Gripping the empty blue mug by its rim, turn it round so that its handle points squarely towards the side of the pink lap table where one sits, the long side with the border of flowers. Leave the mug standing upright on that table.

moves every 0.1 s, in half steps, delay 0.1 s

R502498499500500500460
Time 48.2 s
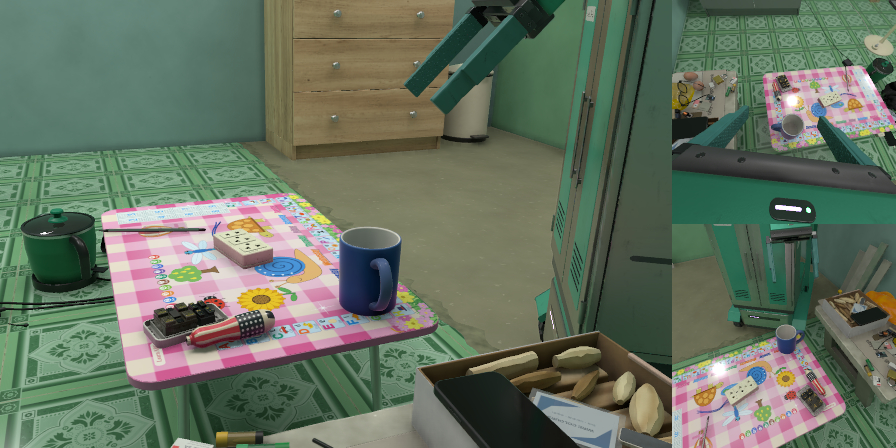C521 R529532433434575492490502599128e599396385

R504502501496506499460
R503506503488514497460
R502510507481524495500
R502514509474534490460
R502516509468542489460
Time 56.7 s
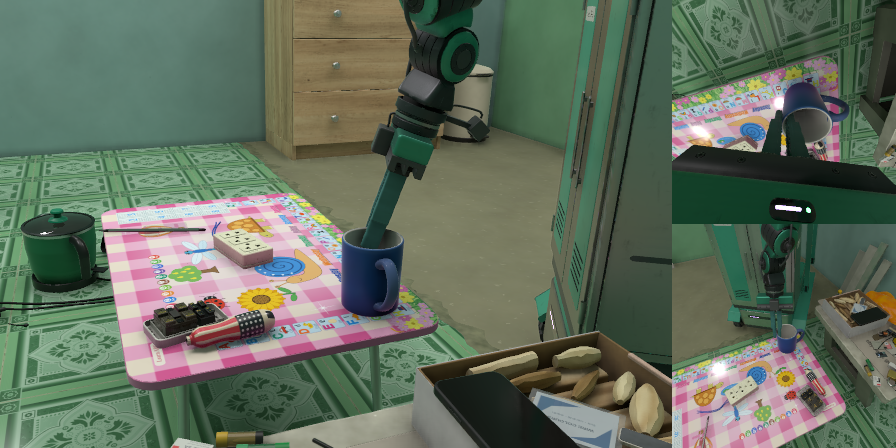C521 R517588452470596501496500400008e537421420

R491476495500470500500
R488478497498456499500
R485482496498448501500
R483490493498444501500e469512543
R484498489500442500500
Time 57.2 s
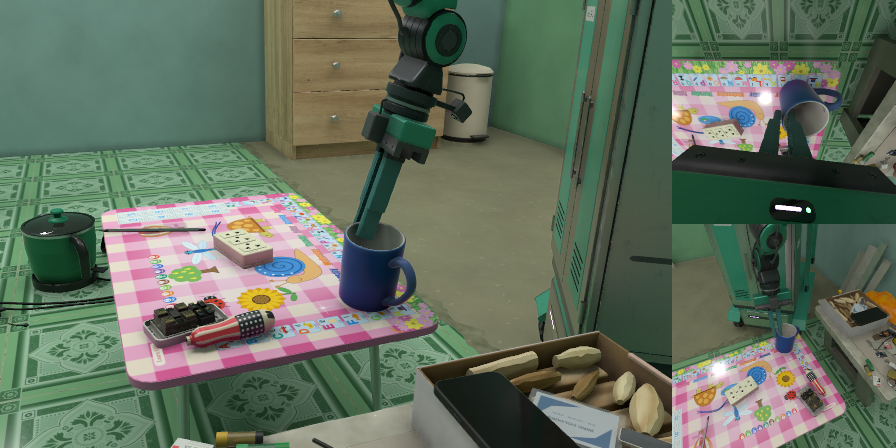C521 R514584451471596493524500403012e534417425

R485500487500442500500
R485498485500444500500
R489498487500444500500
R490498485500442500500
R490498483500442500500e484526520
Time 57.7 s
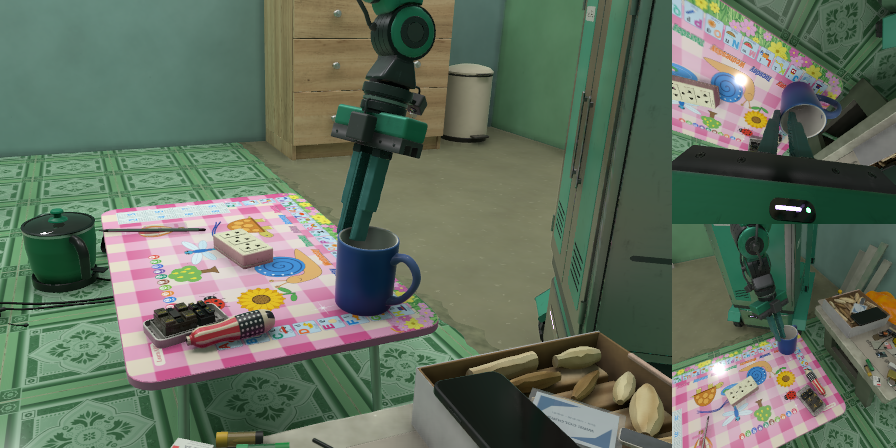C521 R510584448478596480568500427014e530418432

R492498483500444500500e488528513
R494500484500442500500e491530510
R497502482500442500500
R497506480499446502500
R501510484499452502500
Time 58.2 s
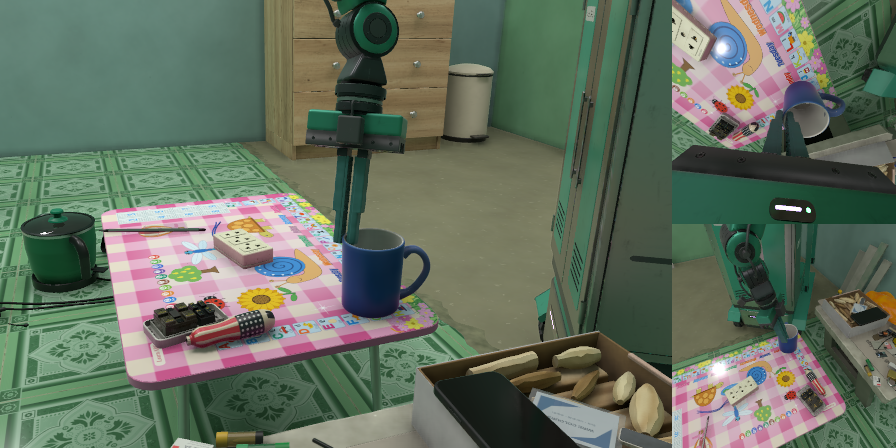C521 R508584444492596472596499471006e529421434

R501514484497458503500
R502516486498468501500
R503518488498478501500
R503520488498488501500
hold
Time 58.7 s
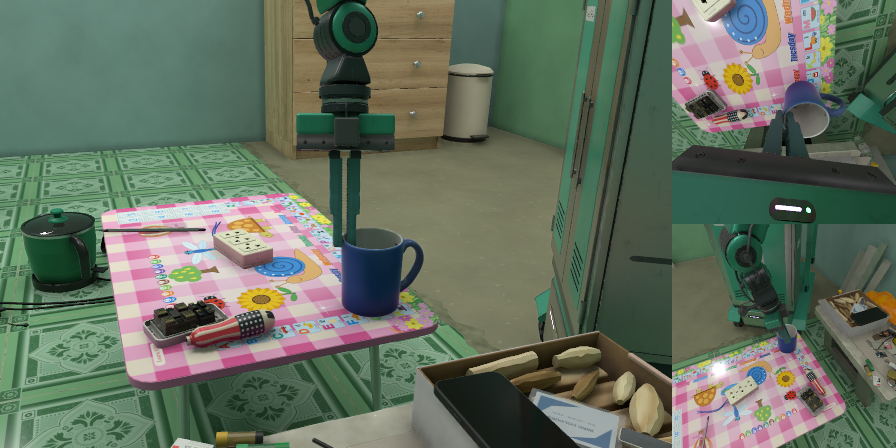C521 R508584441502596471600499506006e529423433

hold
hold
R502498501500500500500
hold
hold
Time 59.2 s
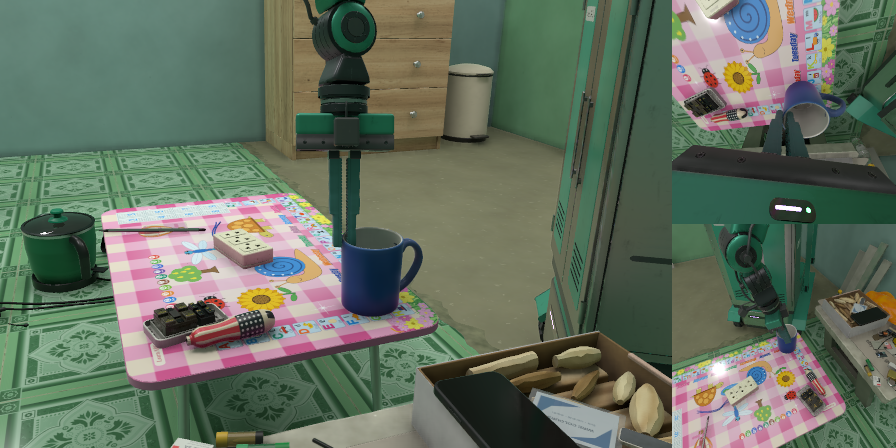C521 R507584441502596471600500507006e529423433

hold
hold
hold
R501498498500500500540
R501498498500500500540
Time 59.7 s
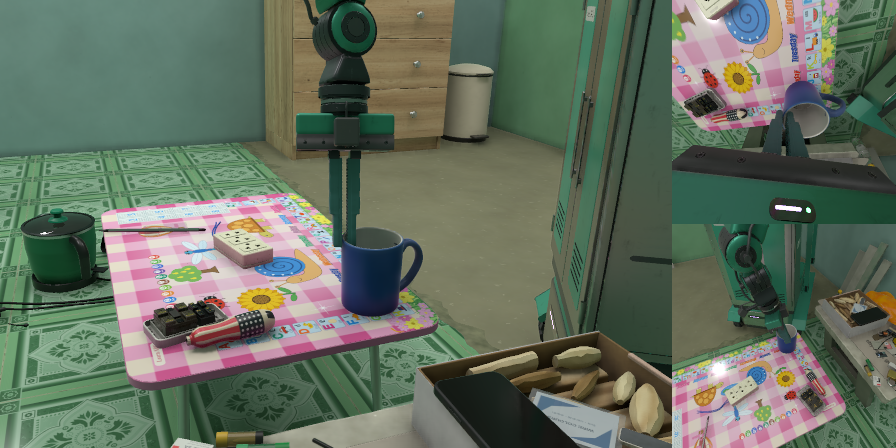C521 R508584441502596472600500507006e529423433

R501498498500500500540
R502498501500500500540
R502498501500500500511
hold
hold
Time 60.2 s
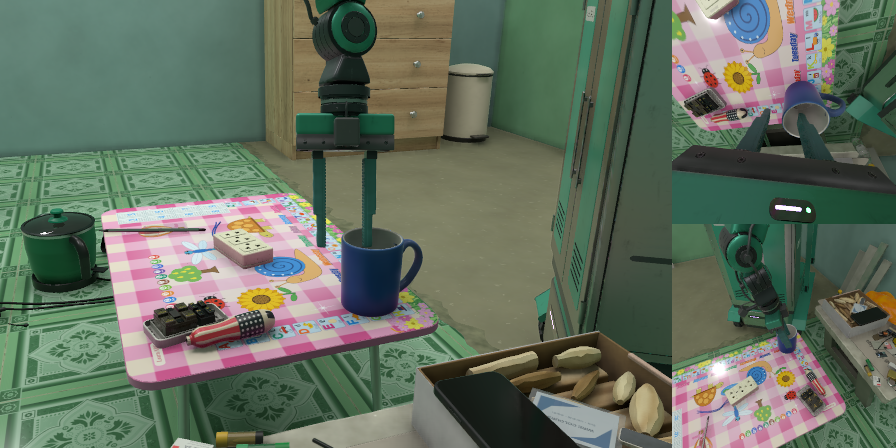C521 R508584441502596472600500507050e529423433

hold
hold
hold
R502494501500502500500
R503488503498502501500
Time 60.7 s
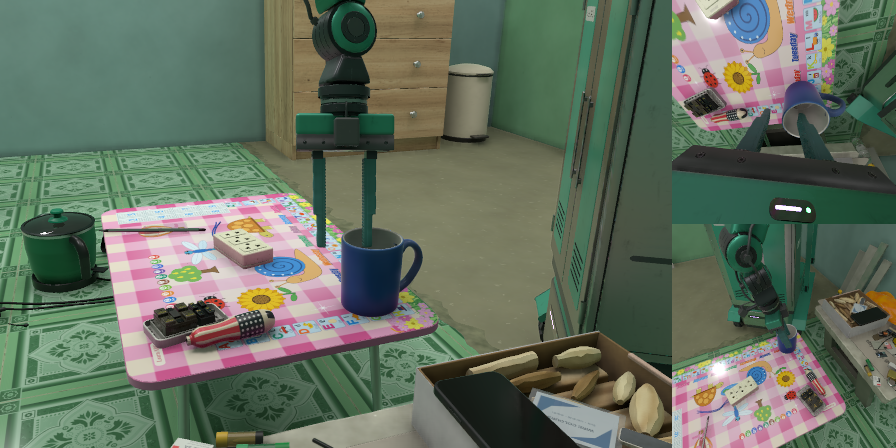C521 R508584441502596472600499507050e529423433

R504466509
R502444515500500500500
R500428515
R500424515e503456511
R501428513
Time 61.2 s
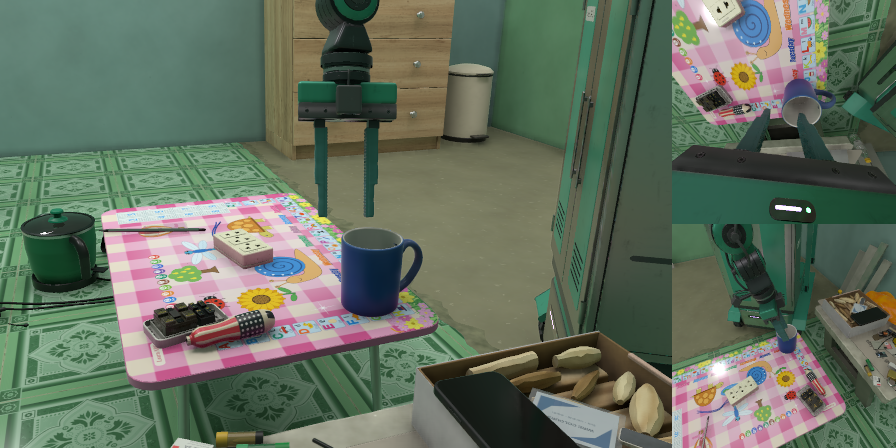C521 R508572444502596471600500506050e530414435

R502440509
R501456504
R501470502
R501484502
hold
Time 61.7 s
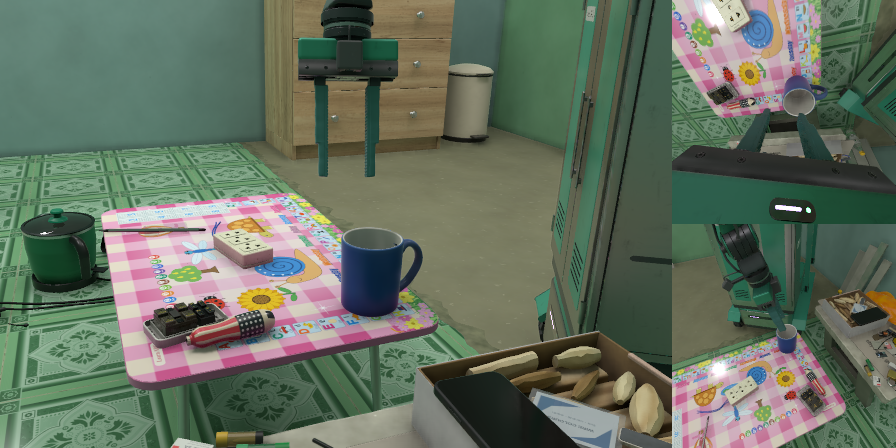C521 R508560446502596471600500506050e533402435

hold
R502498499
hold
hold
hold
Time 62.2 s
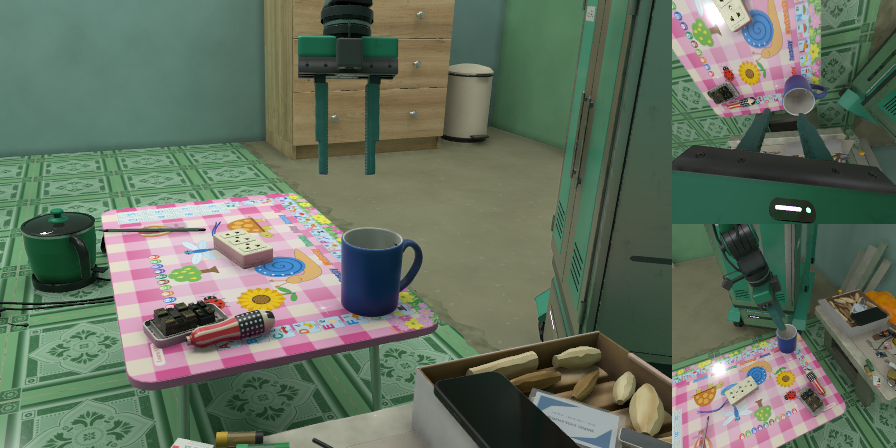C521 R508560446502596471600500506050e533402436

hold
hold
hold
hold
hold
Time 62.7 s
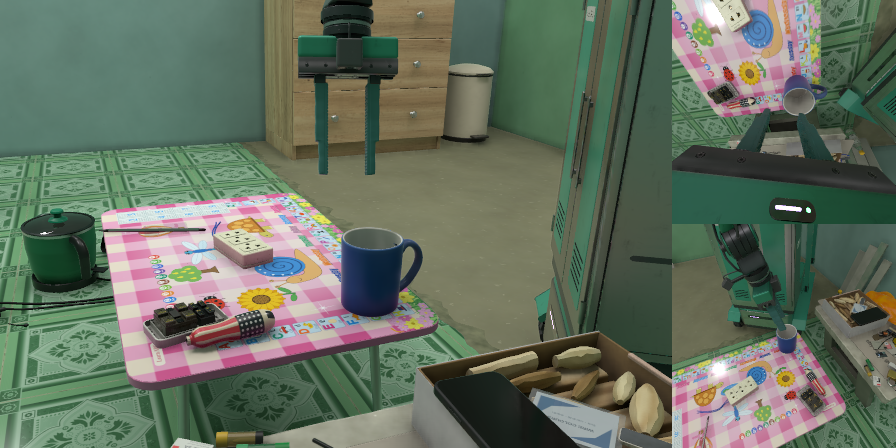C521 R508560446502596471600500506050e533402436

hold
hold
hold
hold
hold
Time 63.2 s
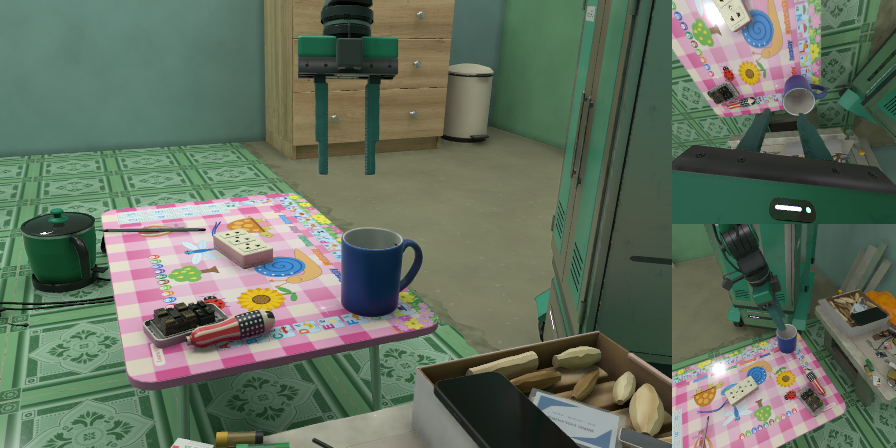C521 R508560446502596471600500506050e533402436

done
